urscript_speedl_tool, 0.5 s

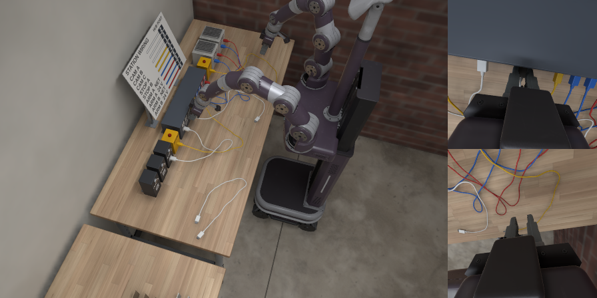R 210 1368 1459, -21 98 6, 29 1 96, 22. L -154 1491 1121, -35 93 11, 30 0 95, 17. Base. Camera 1551, 0 85 53, 100 0 0

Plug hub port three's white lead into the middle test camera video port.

speedl(in_tool([-0.001, 0.000, 0.000, 0.00, 0.00, 0.00]), a=5) # right
rq_move(196) # right
speedl(in_tool([-0.001, 0.000, 0.002, 0.00, 0.00, 0.00]), a=5) # left
rq_move(169) # left
set_base([0.000, 0.000, 0.000])
